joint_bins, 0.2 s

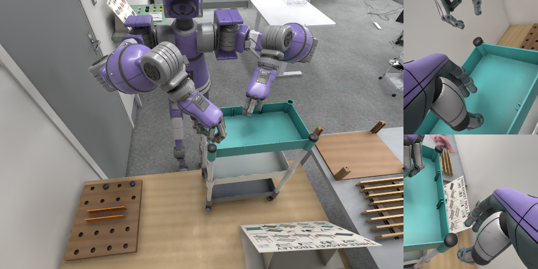R joints 113 16 -65 68 88 -80 -4, 566 26 564, 0 0 -100, 56 83 0, 36, tips 15 21 124, 24 73 125, 6 72 125, -10 40 66. L joints 105 63 -60 118 87 -82 26, 442 190 525, -1 0 -100, -87 50 1, 36, tips 15 -21 124, 24 -72 126, 7 -72 125, -10 -40 66. Torso joints 500. Base. Camera 914 -28 989, -63 7 -77, 12 99 0

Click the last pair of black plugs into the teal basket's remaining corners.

128 129 128 129 128 128 128 96 128 128 128 128 128 128 128 128 128 128 128 128 128 127 128 129 128 127 129 95 128 128 128 128 128 128 128 128 128 128 128 128 128 127 122 125
